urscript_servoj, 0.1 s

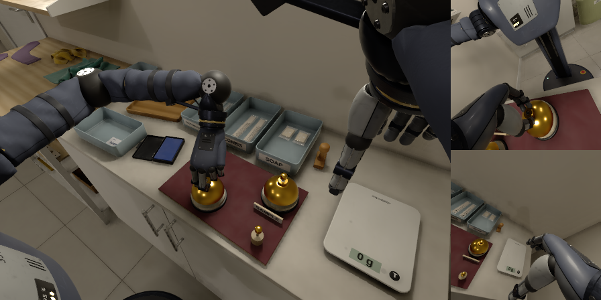R joints 123 53 -80 102 -91 97 -131, 501 -245 1205, 0 0 -100, 100 0 0, 96, tips 15 -12 123, 21 106 124, 4 106 125, -13 107 122, -28 104 102. L joints 90 22 -85 83 126 -91 -85, 459 29 948, 1 0 -100, 84 55 0, 17, tips 16 -30 124, 24 -62 125, 6 -63 125, -10 -42 56, -22 -42 51. Torso joints 618. Camera 265 -272 1409, 46 52 -72, 71 -70 -5
servoj([2.1504, 0.9321, -1.3938, 1.7882, -1.5831, 1.7006, -2.2897]) # right
rq_move(0) # right
set_thumb([0.015, -0.012, 0.123]) # right
set_index([0.021, 0.106, 0.124]) # right
set_middle([0.004, 0.106, 0.125]) # right
set_ring([-0.013, 0.107, 0.122]) # right
set_little([-0.028, 0.104, 0.102]) # right
servoj([1.5702, 0.3905, -1.4915, 1.4438, 2.1991, -1.5932, -1.4800]) # left
rq_move(209) # left
set_thumb([0.016, -0.030, 0.124]) # left
set_index([0.024, -0.062, 0.125]) # left
set_middle([0.006, -0.063, 0.125]) # left
set_ring([-0.010, -0.042, 0.056]) # left
set_little([-0.022, -0.042, 0.051]) # left
set_torso([0.618])

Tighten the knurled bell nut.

servoj([2.1501, 0.9317, -1.3938, 1.7867, -1.5826, 1.7002, -2.2904]) # right
servoj([1.6015, 0.2311, -1.5469, 1.2944, 2.1971, -1.8604, -1.9023]) # left
rq_move(249) # left
set_thumb([0.016, -0.047, 0.119]) # left
set_index([0.023, -0.057, 0.123]) # left
set_middle([0.006, -0.055, 0.122]) # left
set_little([-0.021, -0.041, 0.051]) # left
